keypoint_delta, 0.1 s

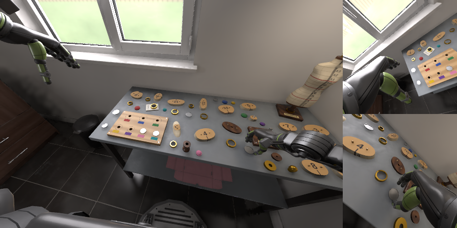R 380 483 274, -1 100 0, 3 0 100, 49, tips 15 15 124, 24 78 125, 6 79 125, -10 40 66, -21 39 59. L -363 168 371, 0 100 0, -13 0 -99, 96, tips 15 12 123, 21 -106 124, 4 -106 125, -13 -107 122, -28 -104 102. Base. Head 7 45. Camera 529, 0 70 71, 100 0 0

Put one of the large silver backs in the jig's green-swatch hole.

R500520500500500505500500496t500500500i500500500m500501500r500500500l500500500 L500500500 B500500500
